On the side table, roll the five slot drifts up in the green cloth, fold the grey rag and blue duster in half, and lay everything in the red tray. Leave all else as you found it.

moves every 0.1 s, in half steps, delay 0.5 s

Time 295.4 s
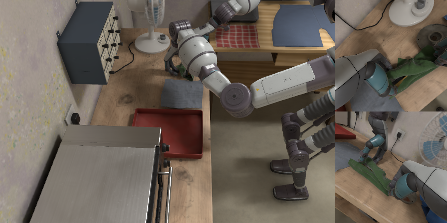C548 R526749588484598485402483495000t517549653i526562654m506561655e649689673 L508749554545588486584453474056t521480653i530404654m506404654e557707451

hold
hold
hold
L499498502
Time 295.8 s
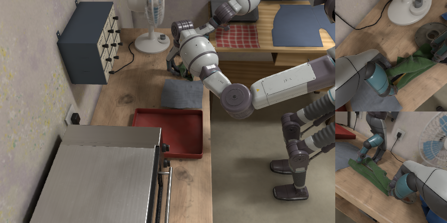C548 R526749588484598485402483495000t517549653i526562654m506561655e649689673 L510749553545588486584453474056t521480653i530404654m506404654e557707449

L499494502
L501490504
L500486506
L500486506e493484504
L502486507e490476499
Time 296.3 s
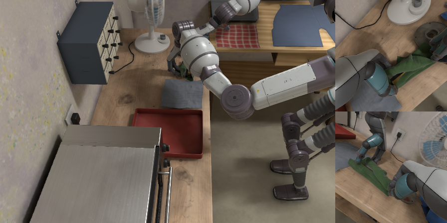C548 R526749588484598485402483495000t517549653i526562654m506561655e649689673 L511748553545588486584453474056t521480653i530404654m506404654e557707449

L504486507e490476497
L507486506e491478495
L509488506501502502500e493486496
L511490507
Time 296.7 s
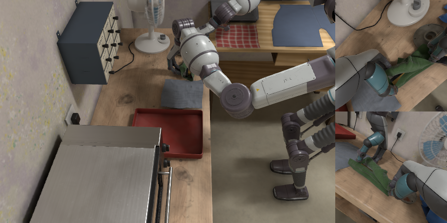C548 R526749588484598485402483495000t517549653i526562654m506561655e649689673 L511746554545588486584453474056t521480653i530404654m506404654e556705450

L509492505501502502500
L507492504501504502500
L508496502
L508498502499502502500
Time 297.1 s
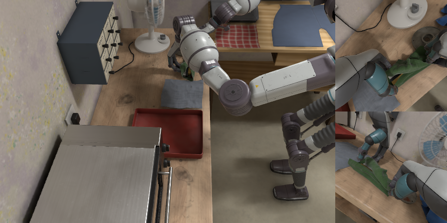C548 R526749588484598485402483495000t517549653i526562654m506561655e649689673 L512743556544589486585454473056t521480653i530404654m506404654e554701449

hold
hold
hold
hold
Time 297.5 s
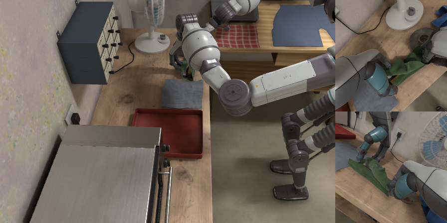C548 R526749588484598485402483495000t517549653i526562654m506561655e649689673 L514742556542590486585456471056t521480653i530404654m506404654e554701449

hold
hold
hold
hold
